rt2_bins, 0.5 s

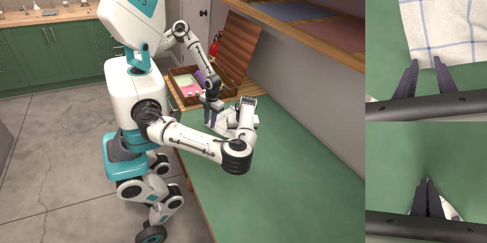R 457 -207 46, 10 18 -98, -93 37 -3, 2. L 396 -25 17, 0 0 -100, 39 -92 0, 34. Base. Camera -36 -818 812, 25 71 -66, 94 -34 -1

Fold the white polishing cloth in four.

0 128 128 128 128 128 128 252 128 128 125 128 128 128 188 128 128 128
